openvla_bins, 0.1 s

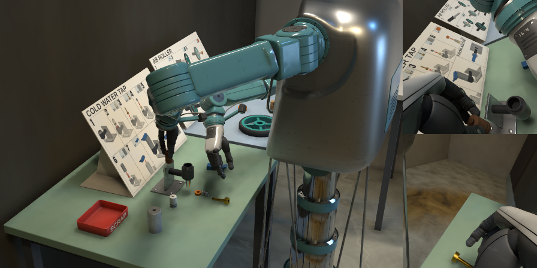R 74 108 1574, 38 90 24, -45 40 -80, 26, tips 15 17 124, 15 74 125, 6 44 75. L -94 51 1536, 1 90 44, 31 42 -86, 13, tips 15 -32 124, 22 -60 125, 4 -60 125. Base. Camera 886, -1 -90 -44

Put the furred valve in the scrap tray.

127 138 123 124 131 121 59 128 129 128 128 127 128 128 128 128 114 135 120 128 128 127 0 128 128 128 128 128 128 128 128 128 128 128 128
